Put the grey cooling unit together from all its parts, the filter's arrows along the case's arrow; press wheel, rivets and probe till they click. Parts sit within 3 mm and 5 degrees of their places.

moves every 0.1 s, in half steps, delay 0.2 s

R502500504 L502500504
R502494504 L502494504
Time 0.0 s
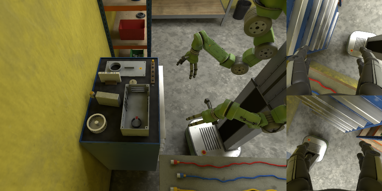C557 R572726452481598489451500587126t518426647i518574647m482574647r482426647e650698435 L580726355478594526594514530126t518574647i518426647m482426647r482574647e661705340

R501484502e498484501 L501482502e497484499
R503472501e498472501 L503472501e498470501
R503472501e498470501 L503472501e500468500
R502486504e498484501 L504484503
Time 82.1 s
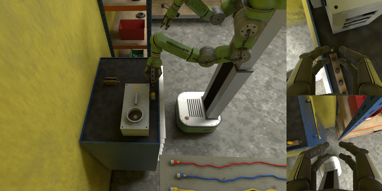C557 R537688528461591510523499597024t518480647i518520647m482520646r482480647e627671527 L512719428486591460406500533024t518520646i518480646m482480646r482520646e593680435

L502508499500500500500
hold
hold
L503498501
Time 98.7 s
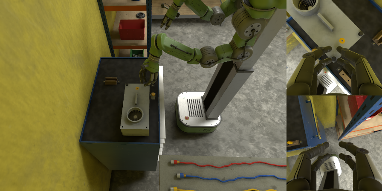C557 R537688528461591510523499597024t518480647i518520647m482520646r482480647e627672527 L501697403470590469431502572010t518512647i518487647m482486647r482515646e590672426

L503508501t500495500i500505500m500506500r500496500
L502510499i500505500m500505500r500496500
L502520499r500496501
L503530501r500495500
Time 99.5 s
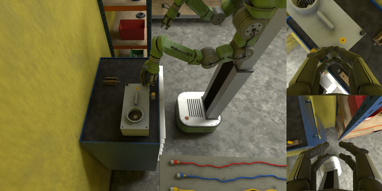C557 R538687528460591510523499597024t518480647i518520647m482520646r482480647e626671527 L501699403468590469431501572000t518506647i518493648m482496645r482510648e591674426

Li500507497
L500558504501500493500
Lt500496498i500506497
hold
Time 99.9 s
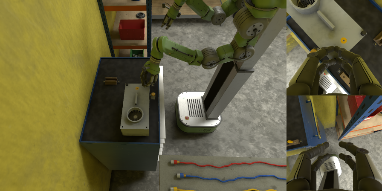C557 R538687528460591510523499597024t518480647i518520647m482520646r482480647e626672527 L502700403468589469431500572000t518506647i518494648m482497643r482512647e591675426

L500552504
L500528504t500501499i500501498m500499503r500496498
L501502506t500510499i500492499m500490504r500503499
L500486509t500515500i500486500m500483504r500508500
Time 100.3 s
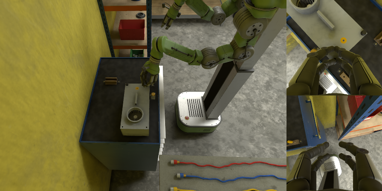C557 R538687528460591510523500597024t518480647i518520647m482520646r482480647e626672527 L502700403469590469431501573000t518506647i518493647m482497643r482512647e591674426

L504474516500498500500t500513500i500486500m500482503r500509500
L512474534501492502500m500485502
L521488559501484502500i500496500m500495500
L525506582500476500500m500499500
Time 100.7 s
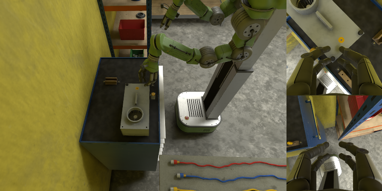C557 R536688528461592510523499597024t518480647i518520647m482520646r482480647e626672527 L501697405471591469430502572023t518520647i518481646m482482646r482519647e590672427

L524520598502472499500t500499500i500501500
L523530604502470499500i500501500m500501500
L523536604500468500500
L523540601501468502500
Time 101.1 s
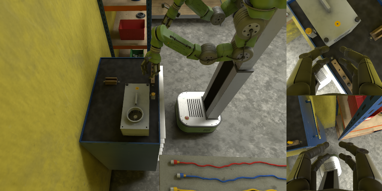C557 R537687528461591510523499597024t518480647i518520647m482520646r482480647e627671527 L506699422476591466419501559026t518521646i518479646m482479647r482520646e591672432

L524542594501470502500
L522546574501476502500
L517548552500482500500
L509542529502490499500
